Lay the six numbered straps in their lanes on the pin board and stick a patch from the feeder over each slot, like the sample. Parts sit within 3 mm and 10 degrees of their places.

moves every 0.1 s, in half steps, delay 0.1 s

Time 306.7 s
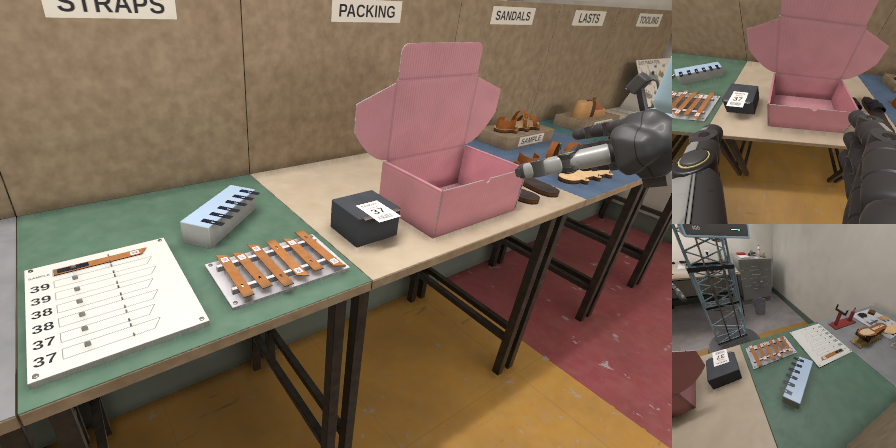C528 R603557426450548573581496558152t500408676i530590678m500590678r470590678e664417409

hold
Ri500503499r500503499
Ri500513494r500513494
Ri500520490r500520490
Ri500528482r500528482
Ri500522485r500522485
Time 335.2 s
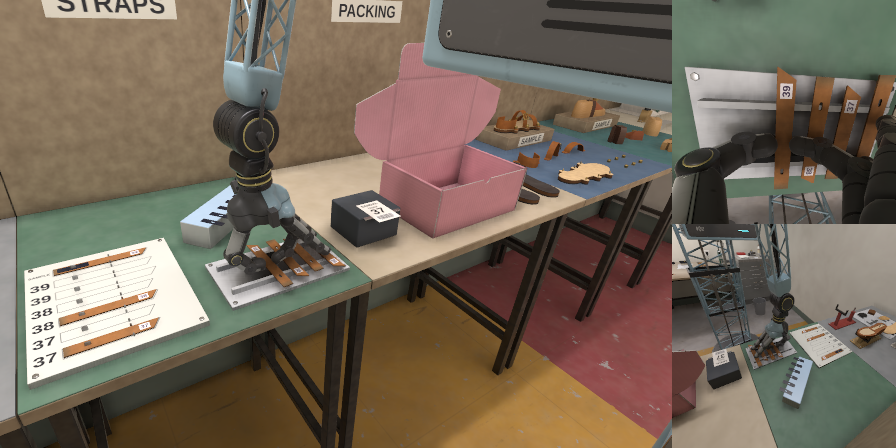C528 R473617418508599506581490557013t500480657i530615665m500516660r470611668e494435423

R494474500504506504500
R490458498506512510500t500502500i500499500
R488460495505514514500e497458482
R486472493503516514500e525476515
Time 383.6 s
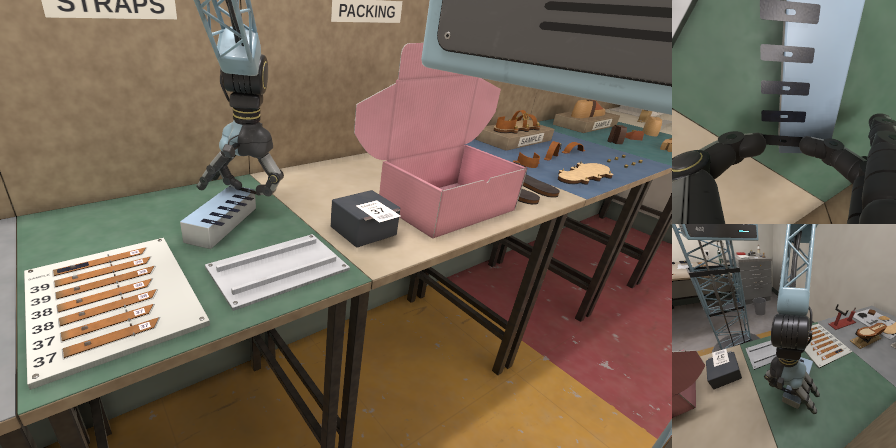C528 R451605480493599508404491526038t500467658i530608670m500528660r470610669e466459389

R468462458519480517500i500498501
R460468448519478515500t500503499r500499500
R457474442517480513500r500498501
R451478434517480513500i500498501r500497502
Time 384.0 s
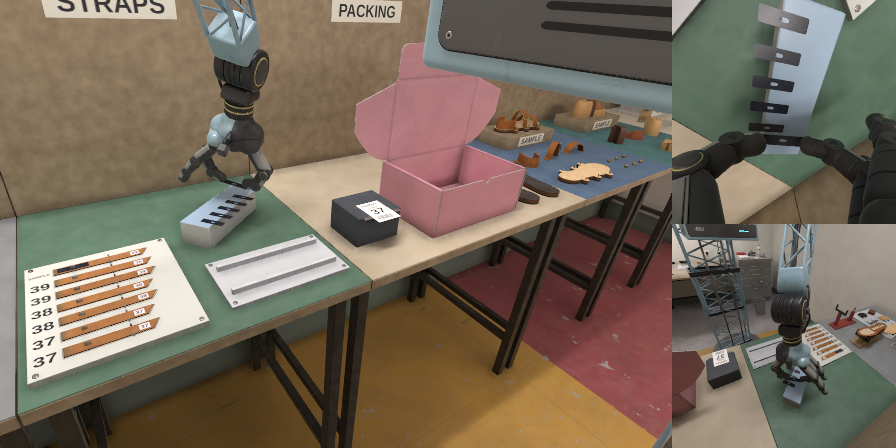C528 R444598472482597518403480511038t500467658i530607670m500529660r470608669e465446385

R442482425515478513500e485462445
R436486417513478511500e474484423
R430490413512478509500e470500412
R430494415508478506500e474504415
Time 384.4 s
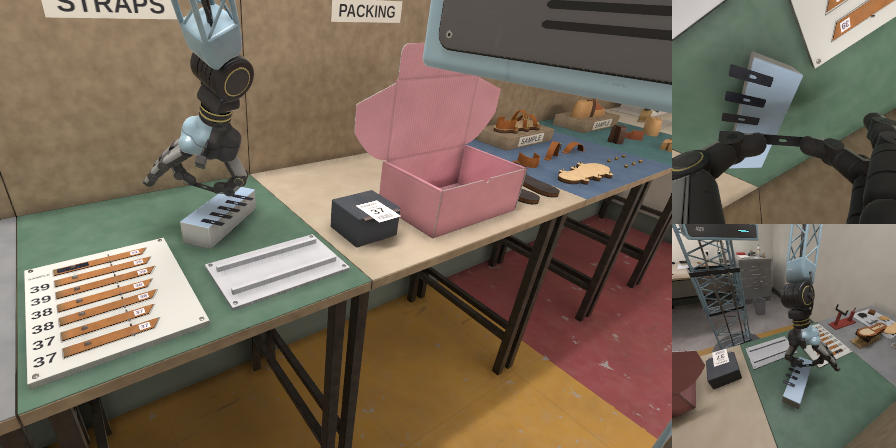C528 R429595453470592525405471492038t500467658i530605671m500529660r470606671e460437369

R430498415504478504500e480506425
R432502415502480502500e485504435
R430506415500480498500e489504447
R430512415498480494500e494500466
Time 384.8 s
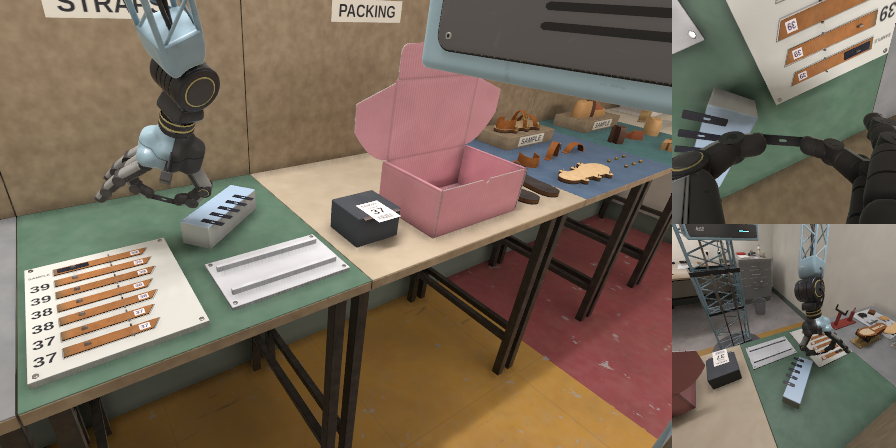C528 R416595437465591523407470479038t500467658i530605671m500529660r470606671e457438357

R430516417496480490500
R436518423495480488500e497506484
R445518435495480486500e488532451
R453522442495482484500e484558427
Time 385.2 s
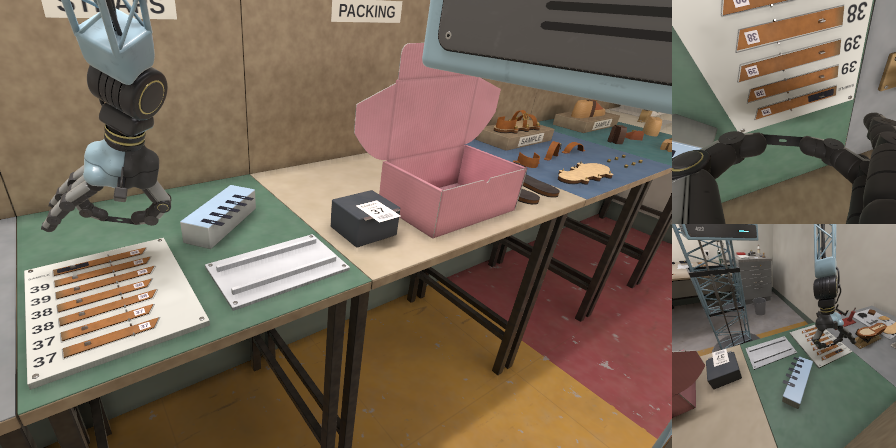C528 R402598419469594515409476465038t500467658i530605671m500528660r470606671e456438351

R453526444493482480500e485572433
R453534446491480476500
R458540454489480471500
R468544462489480471500
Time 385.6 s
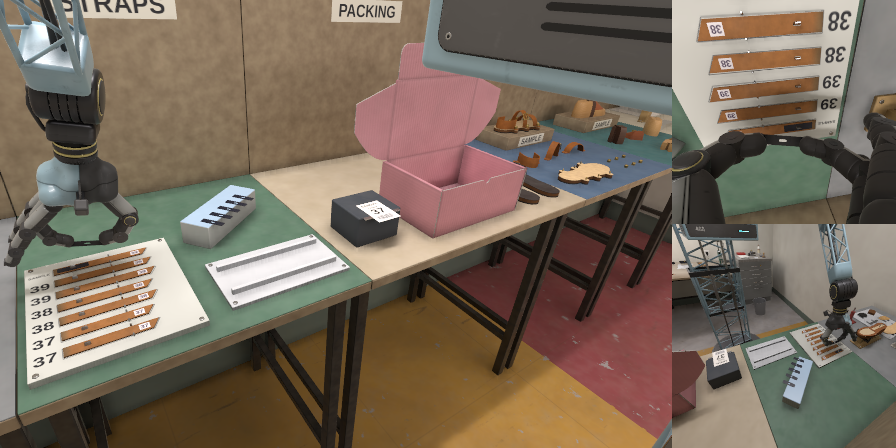C528 R392605407483598506413488453038t500467658i530605671m500528660r470606671e453453338

R479544477491484476500
R489542487495488484500
R494532494496494492500
R498514498
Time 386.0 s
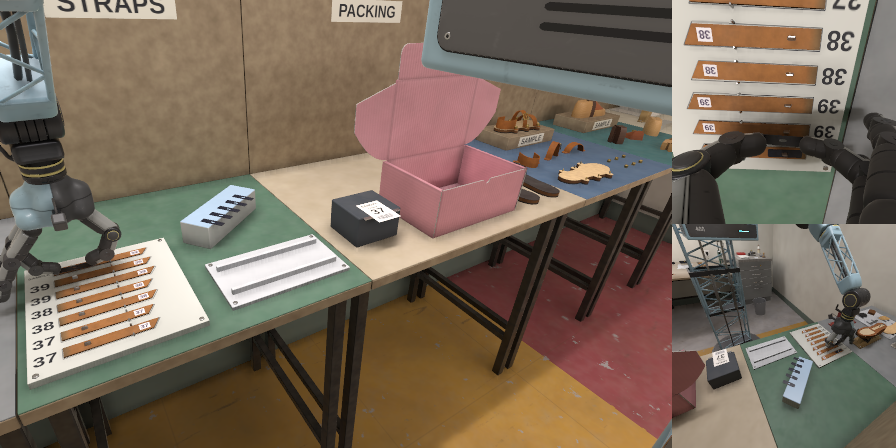C528 R388615402500600500417500444038t500467658i530605671m500528660r470606671e454474339

hold
hold
R500500500
hold
R498504498500496500500
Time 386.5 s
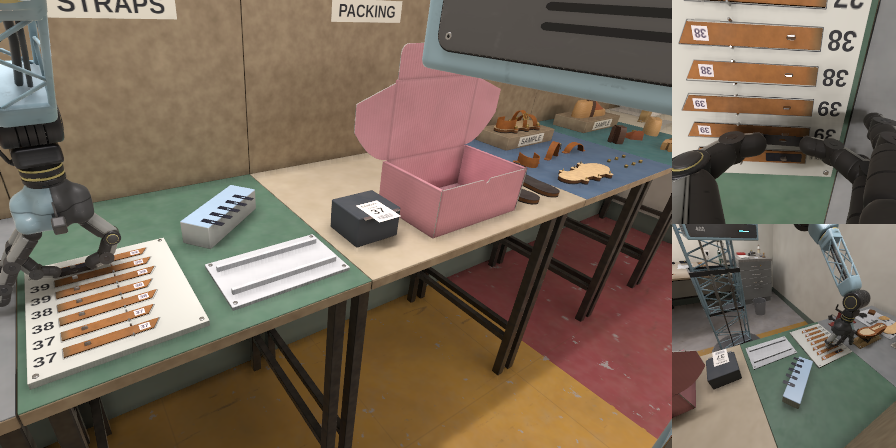C528 R388615402499600500417499444038t500467658i530605671m500528660r470606671e454474339

R496506496500494500500
R498506496
R500506498
R500506500
